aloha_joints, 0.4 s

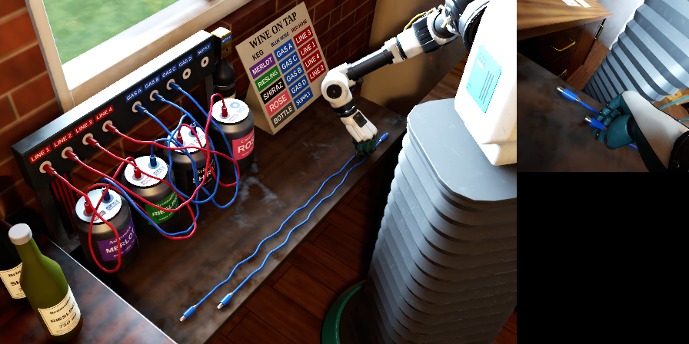R joints -26 48 78 -106 89 36, 109 -376 15, -6 -3 -100, -62 78 1, 12, tips 15 32 124, 21 58 126, 4 59 125, -12 54 122, -27 54 110. Torso joints 452. Base. Camera 668 773 1187, -14 -68 -72, -98 19 1
[-0.449, 0.835, 1.367, -1.849, 1.549, 0.629, 0.12, 0.015, 0.032, 0.124, 0.021, 0.058, 0.126, 0.004, 0.059, 0.125, -0.012, 0.054, 0.122, -0.027, 0.054, 0.110, 0.452, 0.000, 0.000, 0.000]

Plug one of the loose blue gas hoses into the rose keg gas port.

[-0.464, 0.855, 1.390, -1.830, 1.539, 0.646, 0.00, 0.018, 0.059, 0.114, 0.020, 0.042, 0.120, 0.004, 0.053, 0.123, -0.012, 0.052, 0.122, -0.028, 0.055, 0.110, 0.452, 0.000, 0.000, 0.000]
